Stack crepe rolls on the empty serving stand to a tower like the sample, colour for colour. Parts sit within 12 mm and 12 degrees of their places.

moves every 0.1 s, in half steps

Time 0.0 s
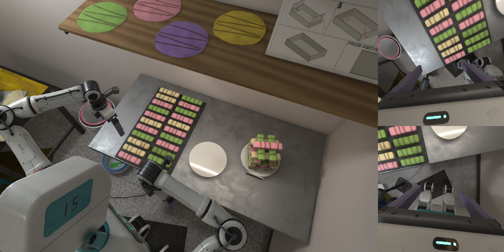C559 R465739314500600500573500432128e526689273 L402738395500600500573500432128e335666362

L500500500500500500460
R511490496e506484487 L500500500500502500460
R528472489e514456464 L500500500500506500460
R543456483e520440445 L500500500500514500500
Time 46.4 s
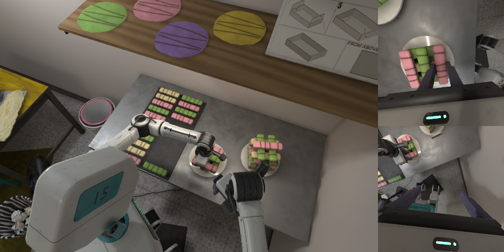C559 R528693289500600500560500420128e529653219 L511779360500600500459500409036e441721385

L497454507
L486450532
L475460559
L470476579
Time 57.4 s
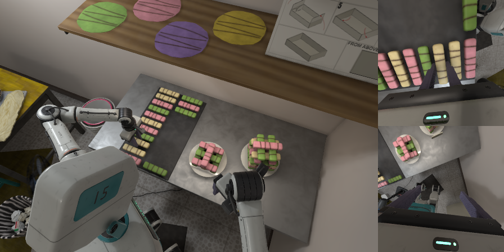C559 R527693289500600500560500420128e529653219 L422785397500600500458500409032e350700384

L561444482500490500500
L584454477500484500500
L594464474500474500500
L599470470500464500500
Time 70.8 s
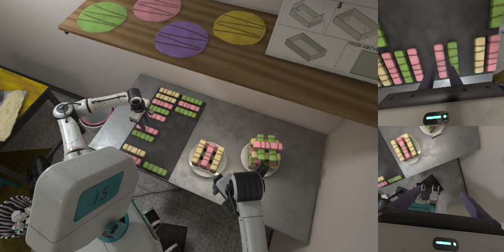C559 R528693289500600500560500420128e529653219 L431780419500600499458499409036e361706392

L500510500
hold
hold
hold
L501518502
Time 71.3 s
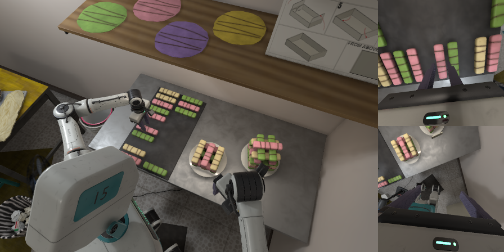C559 R527693289500600500560500420128e529653219 L432781418500600499458500409036e362707392

L501536502
L500538500
L500530500502500499495
L500522500
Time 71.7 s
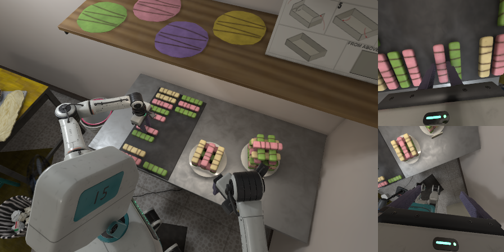C559 R527693289500600500560500420128e529653219 L432788419500600500458500409036e362708392

L502516499
hold
hold
hold
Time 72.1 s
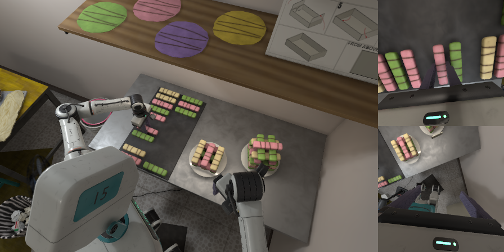C559 R527693289500600500560500420128e529653219 L432790419500600500458500409032e362708392

hold
L500502500
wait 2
L500476500
L505450497
L528438485
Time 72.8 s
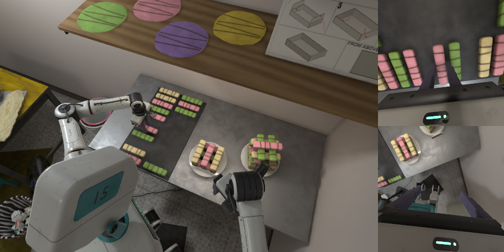C559 R528693289500600500560500420128e529653219 L432786419500600500458500409032e362707392

L552440471
L574450460
L581460453e569512526
L587468450499498503500
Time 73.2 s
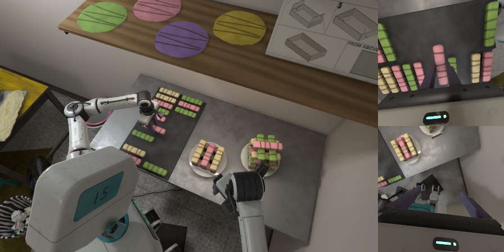C559 R528693289500600500560500420128e529653219 L447774410500600500458500409032e373710397

L588470452
L588472452500500500500
L588470452
L588474449
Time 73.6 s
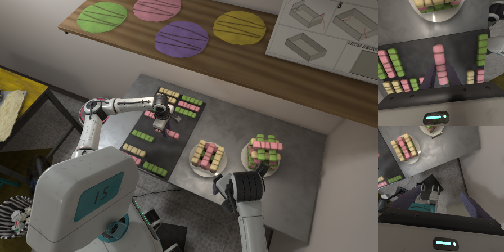C559 R527693289500600500560500420128e529653219 L466767399499600500459500409032e393713400

L588478449
L589484451
L591490450e594496485
L590496448e593494479
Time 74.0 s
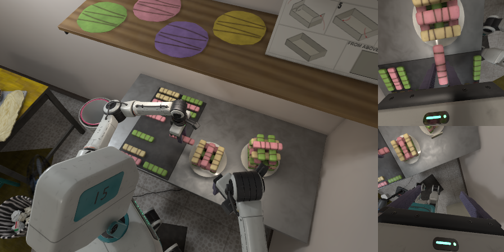C559 R527693289500600500560500420128e529653219 L486763388499600500459500409032e415713399

L590500448e587496473
L589500451
L584500454
L573502458
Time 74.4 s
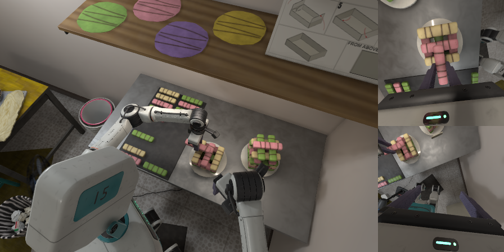C559 R528693289500600500560500420128e529653219 L506763377499600500459500409032e435712391

L559504467
L542506477
L528508485
L515514493
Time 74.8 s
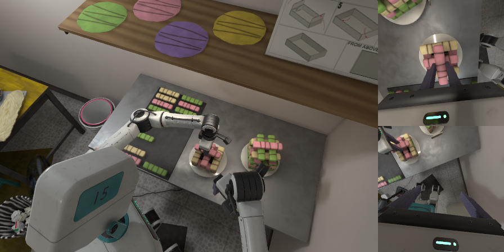C559 R528693289500600500560500420128e529653219 L516764372499600500459500409032e444712385

L503516498
L498512501499498498500
hold
hold
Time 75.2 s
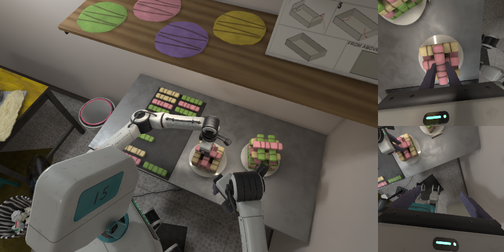C559 R527693289500600500560500420128e529653219 L516767371500600500460500408032e444713385

hold
L501508497
L502518499
L500518500
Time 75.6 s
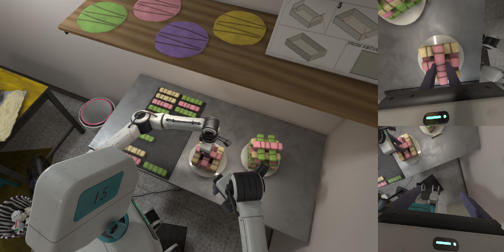C559 R528693289500600500560500420128e529653219 L517770371500600500460500408032e444714385

L500510500500500500505
L500504500
hold
hold
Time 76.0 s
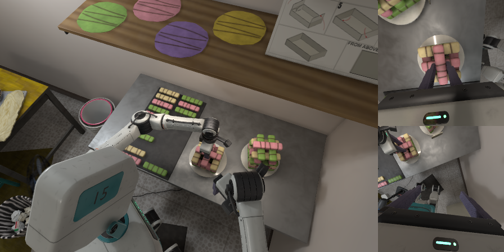C559 R527693289500600500560500420128e529653219 L517770371500600500460500408037e444715385

hold
hold
L500496500
L500474500
L494452501
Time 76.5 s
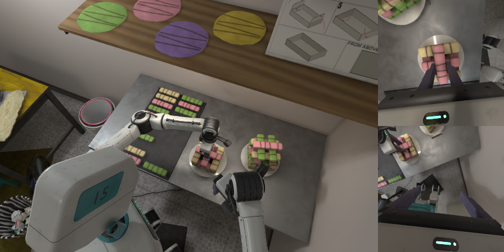C559 R528693289500600500560500420128e529653219 L517770371500600500460500409037e444714385

L466450513
L435460528e441472542
L415476537e421470550
L406488538e413484546
